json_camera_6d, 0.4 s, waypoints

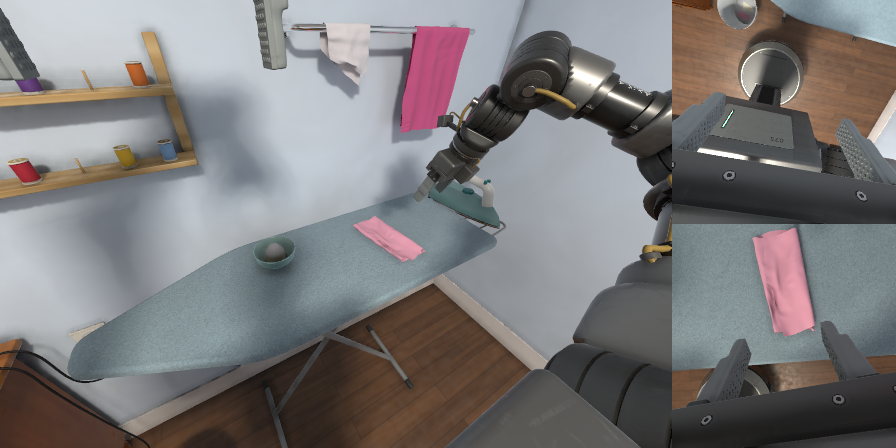R 226 -79 605, -25 54 81, 82 -33 47, 70. L -93 -94 133, 0 81 58, 88 -28 39, 110. Camera 1391, 0 -81 -58
{"right": {"position": [0.226, -0.079, 0.605], "rotation": [-0.523, -0.774, 0.357, 0.816, -0.334, 0.472], "gripper": 0.070}, "left": {"position": [-0.093, -0.094, 0.133], "rotation": [-0.483, -0.509, 0.712, 0.875, -0.281, 0.393], "gripper": 0.110}}

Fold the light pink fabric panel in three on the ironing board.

{"done": true}
